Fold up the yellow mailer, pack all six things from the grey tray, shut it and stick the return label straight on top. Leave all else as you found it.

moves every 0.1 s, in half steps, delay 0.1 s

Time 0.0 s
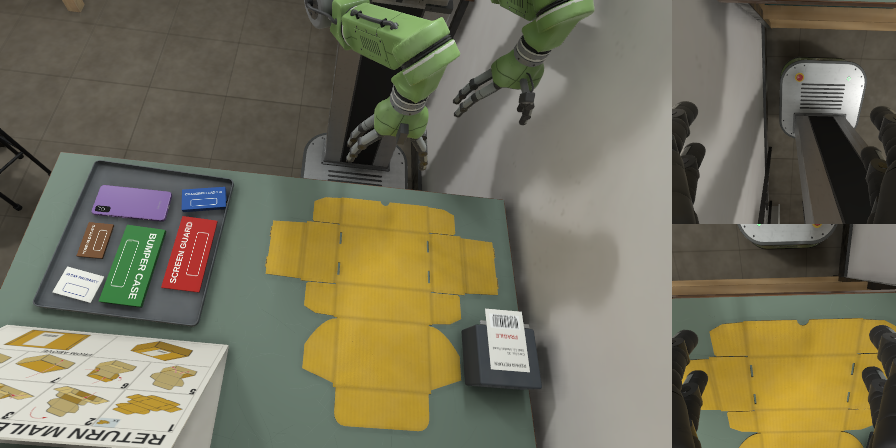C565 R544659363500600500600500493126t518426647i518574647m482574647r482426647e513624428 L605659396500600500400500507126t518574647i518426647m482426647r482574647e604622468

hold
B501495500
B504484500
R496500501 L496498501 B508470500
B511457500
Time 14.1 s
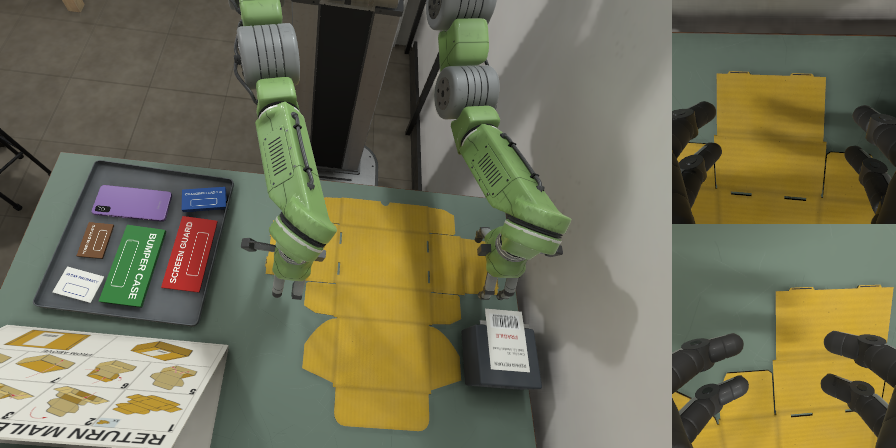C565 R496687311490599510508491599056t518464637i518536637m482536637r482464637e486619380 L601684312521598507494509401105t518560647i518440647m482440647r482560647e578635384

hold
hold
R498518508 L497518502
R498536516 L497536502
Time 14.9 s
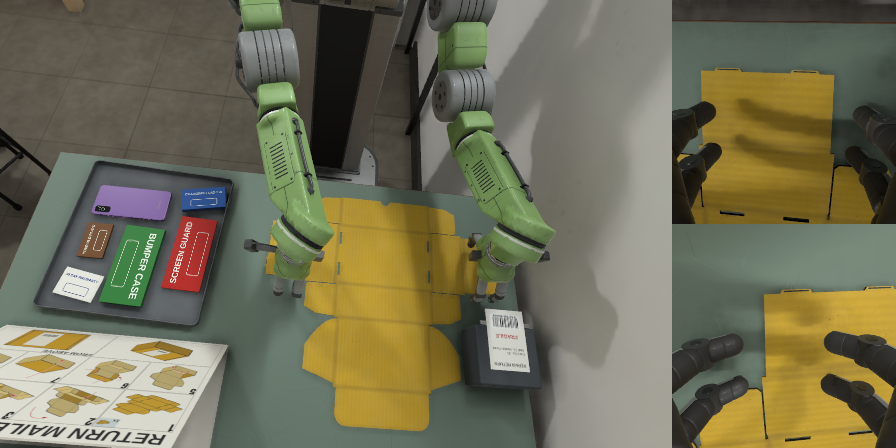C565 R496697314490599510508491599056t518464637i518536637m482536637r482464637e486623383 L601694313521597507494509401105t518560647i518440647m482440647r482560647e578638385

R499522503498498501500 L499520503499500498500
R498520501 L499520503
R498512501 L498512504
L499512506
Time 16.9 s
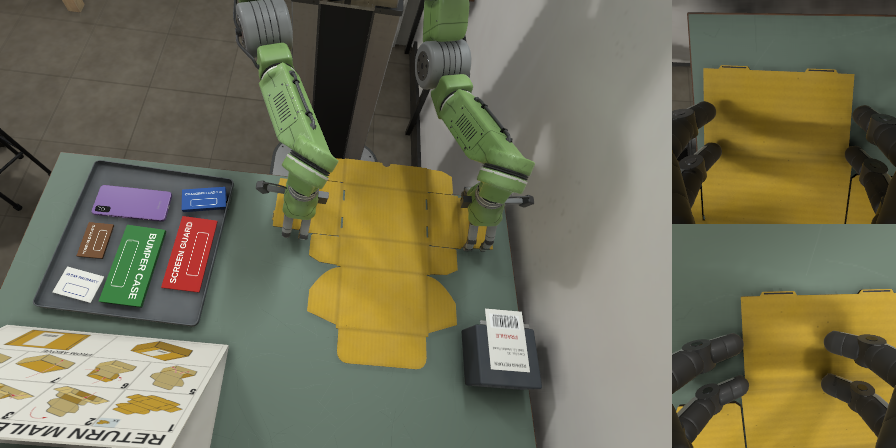C565 R499700347490599508508493599056t518464637i518536637m482537637r482464637e481633414 L603697345521598505494507400105t518560647i518440647m482440647r482560647e575647415

R504504548 L504502548
R501502530 L501494523
L500488500
L500490493r500499500
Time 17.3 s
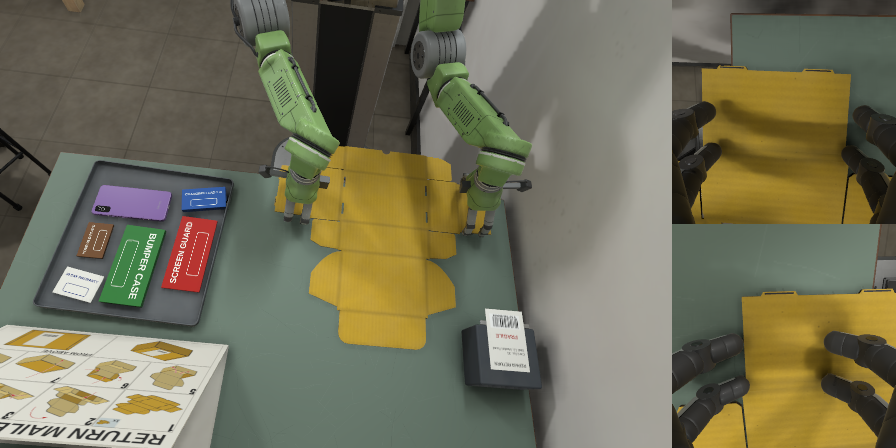C565 R499700355490599508508493599056t518464637i518536637m482537637r482464637e479634422 L604696352522597506494508400105t518560647i518440647m482440647r482556647e574648422

Lr500503499
Rr500500501 L498498501r500504499
Rr500499501
R499500506502500499500r500498501 L499494503t500497500i500502500m500502500r500498500
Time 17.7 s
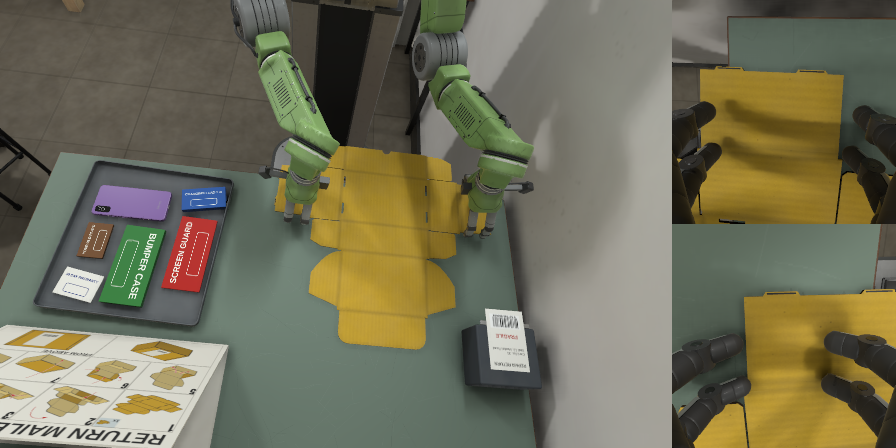C565 R499700355490599509508492599057t518464637i518536637m482537637r482465637e479634422 L604695351522597507494509401105t518560647i518440647m482440647r482559647e574647421

R497488507499500496500 L498478501t500491500i500508500m500508500r500491500
R495476511498502489500 L495456496t500488500i500511500m500511500r500488500
R493480529495502479500r500499500 L474440486499502503500t500491500i500511500m500511500r500488500
R493492546494502470500r500500499 L449434474498502504500t500494500i500512497m500512497r500488493
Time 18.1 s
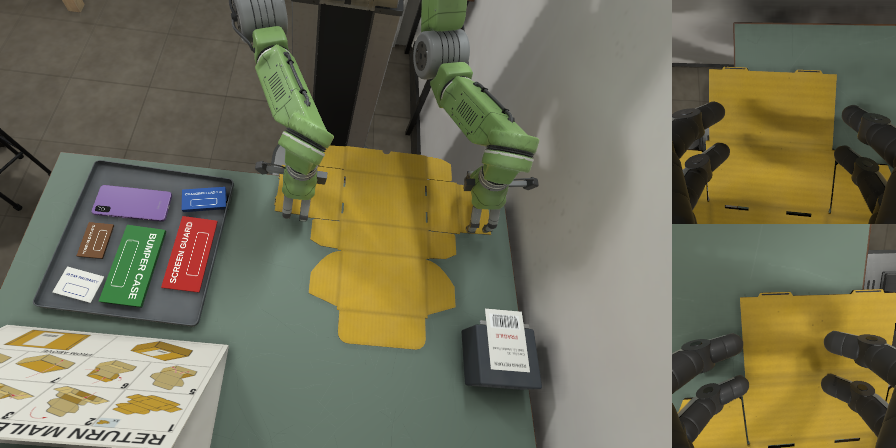C565 R499697357499600507508493599057t518464637i518536637m482537637r482464637e476633427 L602687349521598507493508401083t518549647i518450647m482450647r482548647e574644419

R492500556492502467500 L422444464497500507500t500496500i500512492m500512492r500489490
R492502556492500467500 L405456456498500508500t500495498i500507494m500507494r500495493
R493508543494500473500 L397464452498500511500t500493494i500505493m500505493r500498496
R498514528496500481500 L394464451498500511500t500492491i500502496m500502496
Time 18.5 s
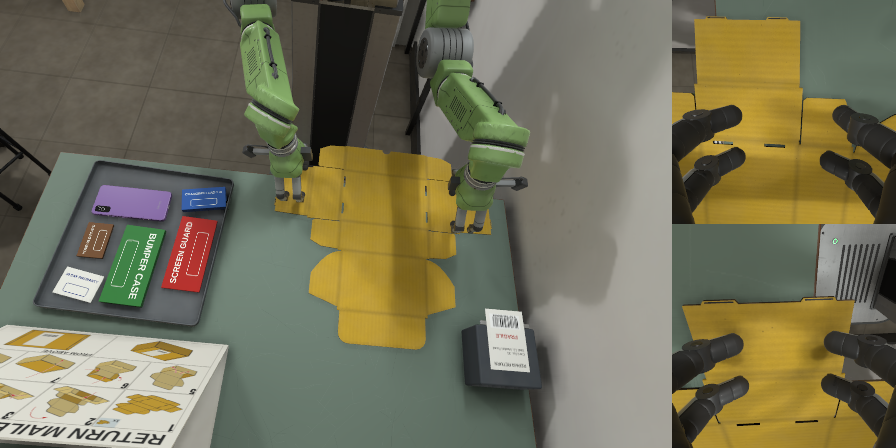C565 R498697367520598502507497600056t518464637i518536637m482537637r482464636e473634440 L586678342517598505493506400066t518543645i518462640m482462640r482537638e573639413

R500520514498500489500 L397464452498500511500t500491499i500510497m500510497r500490497
R500524507 L397464452495500511500t500501500i500500499m500500499r500500499
L395464453496500512500t500500497i500499500m500499500r500501500
R499516506t500498502 L394464451496500512500t500494496i500508497m500508497r500492498
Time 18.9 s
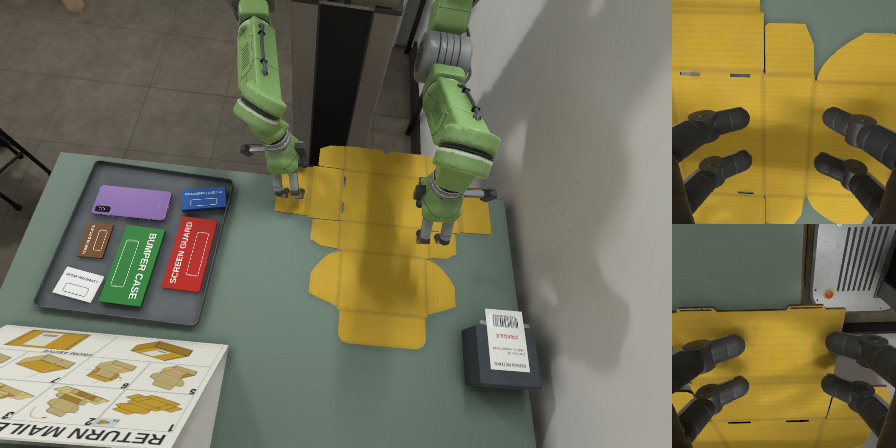C565 R498699369526597499507499600056t518465635i518537636m482537637r482464636e472635446 L563671331510599503492504400054t518537641i518467636m482467636r482533636e568634402

Rt500498502 L394464451497500509500t500500498i500498500m500498500r500502501
Rt500497503i500499501 L394462451497500509500t500502499r500504501
L393462457497500509500
R498516508502500499500t500496503 L393460467497500509500
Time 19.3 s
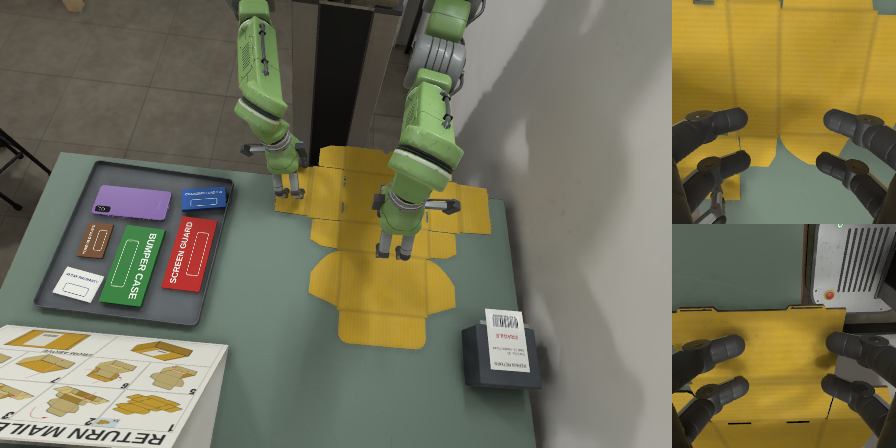C565 R498699369525597499507499600056t518466635i518538636m482537637r482464636e472635446 L538662319504600501492502400056t518536637i518465636m482465636r482535637e558626387

R500514510492500498500 L395460484497500507500
R500512510481500501500t500495503i500498502e493516546 L402462499
R500512510474500501500 L421468505
R500510510470500501500t500496502e486524565 L443476505e480436506
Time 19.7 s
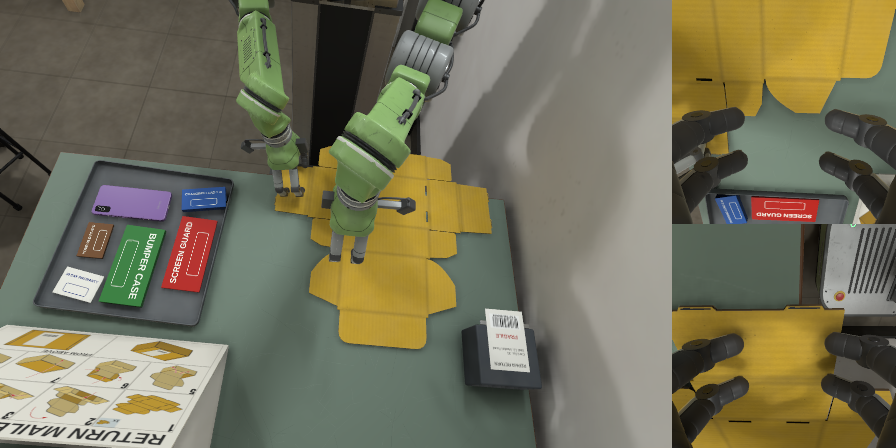C565 R498699370524596490508508599056t518464637i518536635m482537637r482464636e471636451 L519655317501600501492501400056t518536637i518464636m482464636r482536637e550621382

R498510508470500501500i500500504e485522566 L470486501e492442510
R500512507468498503500
R500512507468498503500i500501504
R499512506468498503500i500502504
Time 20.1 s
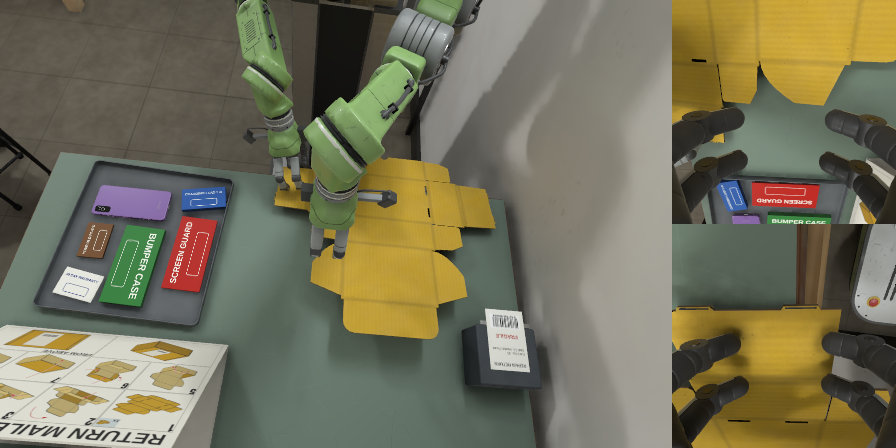C565 R498699371523592469508530595057t518462638i518534635m482537637r482464636e468639464 L514653318501600500492500400057t518536637i518464636m482464636r482536637e547612383

R499512503470500501500t500499500i500503504
R499510503472500502500t500500499i500504504 L499504496
R500510500483498500500 L498522487
Rt500501500i500505503e495528513 L496546473e497516485
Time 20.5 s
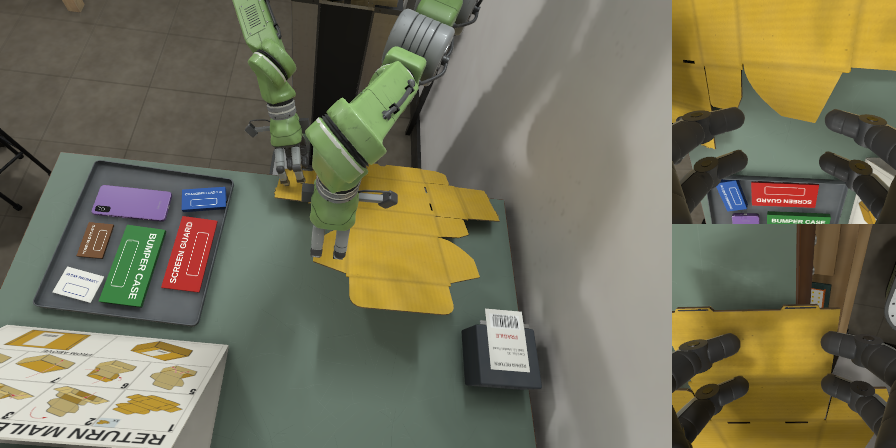C565 R498698372521584450507549587057t518462637i518534637m482537637r482464636e461636475 L514654317501600500492500400057t518536637i518464636m482464636r482536637e547613382

L497566463
Rt500501501e499526503 L499574462
Ri500505502e501524502 L500564483e499518491
Rt500501500i500505502 L502548506
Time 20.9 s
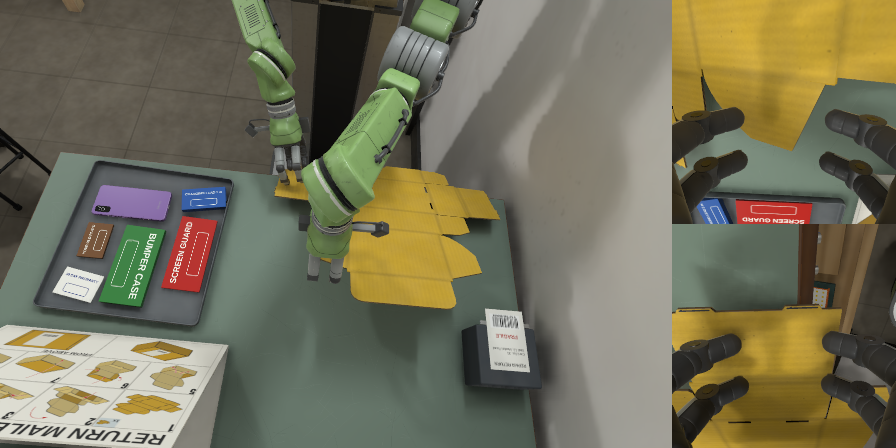C565 R498698372522584450507550586057t518463637i518535637m482537637r482464636e461638476 L513667311501600501492501400057t518537637i518464636m482464636r482536637e546616378

Ri500505503 L502532525
L504522534
Ri500505503 L503514522
Rt500501501i500506503
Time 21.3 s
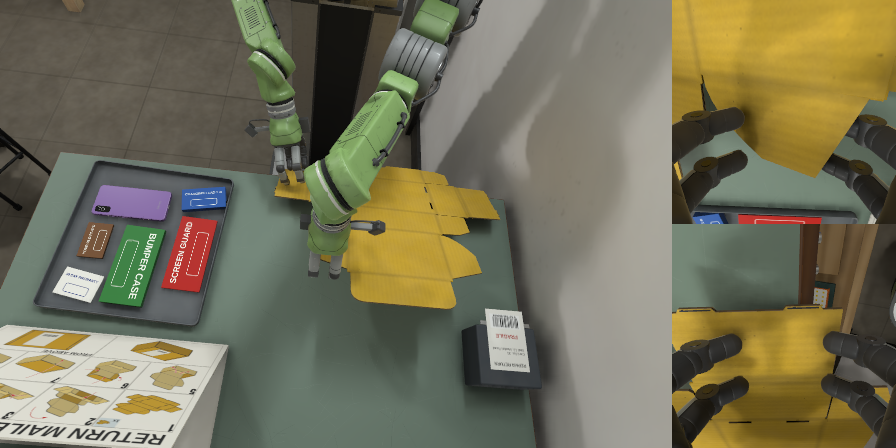C565 R498698372522584450507550586057t518463637i518536637m482537637r482464636e461640476 L514673316501600500492500400057t518537637i518464636m482464636r482536637e548621383

L500502500
hold
L500502500
R499514496509500499500t501501500e502502499 L501508504e499516503
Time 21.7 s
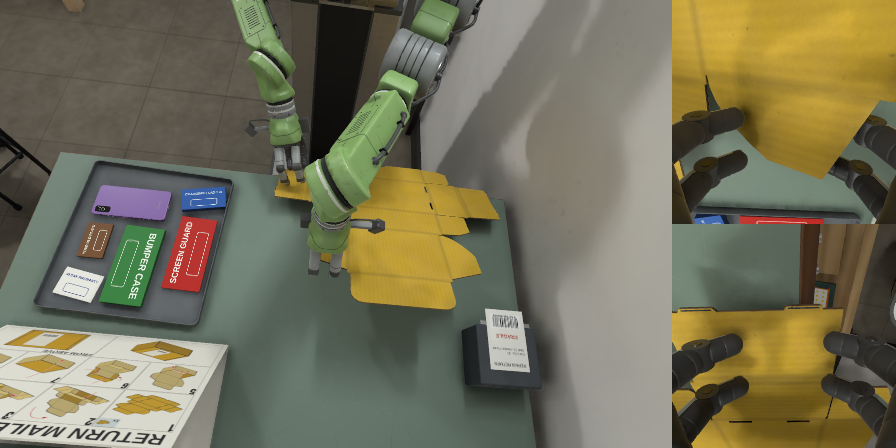C565 R498698371522584450507550586057t518463637i518536637m482537637r482464636e461640476 L514674316501600500492500400057t518537637i518464636m482464636r482536637e548622384

R500514493521500498500i500506502 L501514509
R500516493529498497500 L501516509501500497500
R500516493531498496500t500501500i500507502 L501512509
R500516493531500496500 L500504507
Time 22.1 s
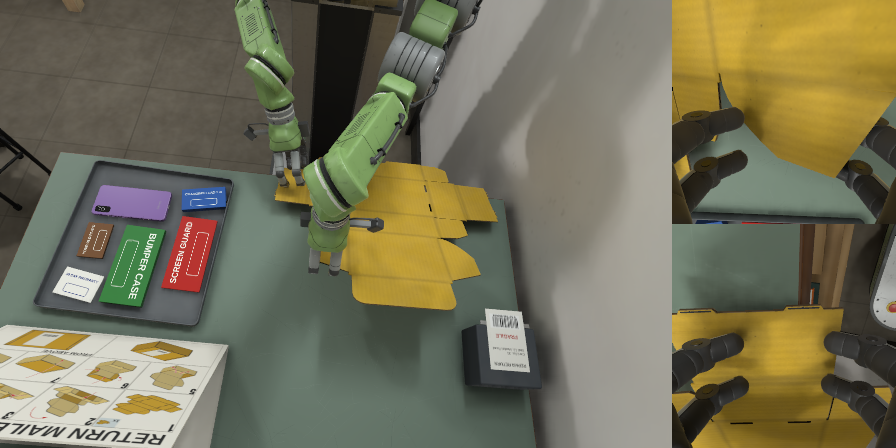C565 R498698371522590463507537593056t519464636i518536636m482537637r482464636e465641470 L514676318502600500492500400058t518538637i518464636m482464636r482536637e548624385

R499518496533500495500i500506503 L500496507t500498499
R499520496533500495500 L501492509
R501522497534500496500t500499501 L501490509t500498499
R500524500534500496500t500498502i500504503 L500490507499500498500
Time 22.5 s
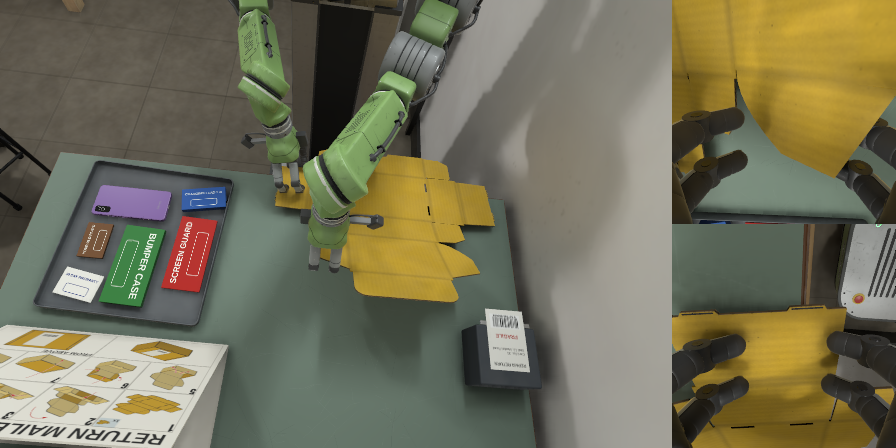C565 R498699369524595483507516598056t519466634i518539637m482537637r482464636e470643458 L514676319502600500492500400057t518537636i518464636m482464636r482536637e549625386

R500526500531500496500 L501486512t500498500
R499524503522500497500i500503503 L503472529493500497500
Rt500496503 L504454548486500497500
Rt500495504i500500502 L506448569482500498500
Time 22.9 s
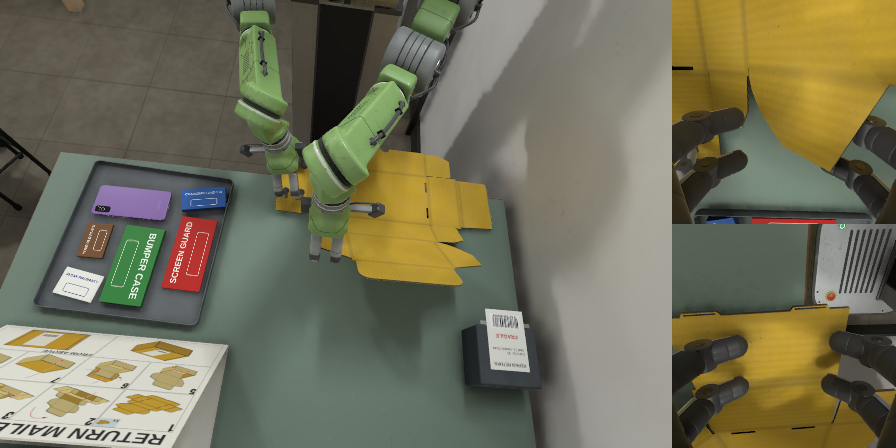C565 R498699368525597499507499600056t519468633i518540637m482537637r482464636e472643446 L515670325503600495492495400056t518536637i518464636m482464636r482536637e550625393

R501522512 L508450579481500496500
Rt500495504i500499502 L508460586482500495500
Rt499495504 L507470592486500497500
Ri500500502 L508480594489500498500t500499499
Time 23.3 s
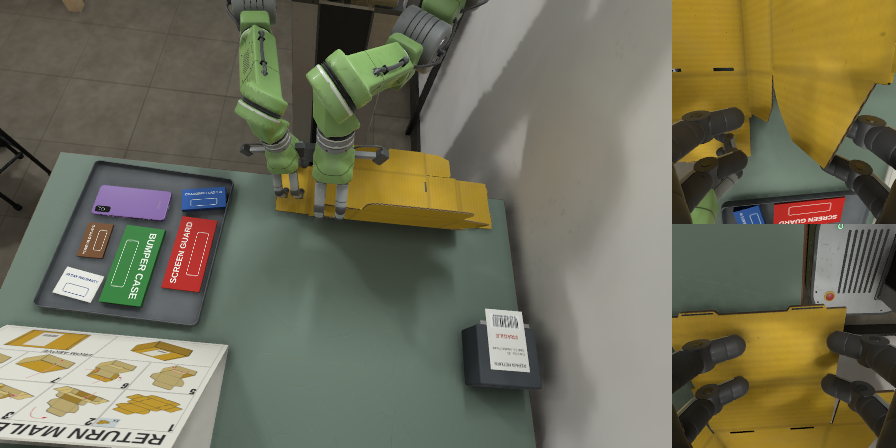C565 R498699369525597499507499600056t518466634i518538637m482537637r482464636e472643446 L516662340504598482491483402056t518536637i518464636m482464636r482536637e555627406

Ri500500502 L508490594493500497500
Ri500499502 L510502593496500498500
Rt500495503 L510512593
L509522591503500498500
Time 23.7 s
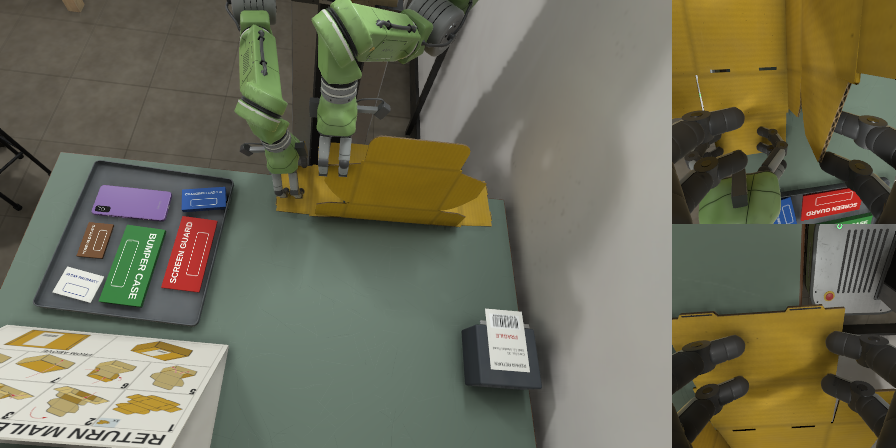C565 R498700369525597499508499600056t518465635i518537636m482537637r482464636e472643446 L518660360505597476491476403057t518537636i518464636m482464636r482536637e564630422

L508530586506500498500
Rt501496503 L508542579510500500500
L508552569514500503500
L507552553513498501500t500498500
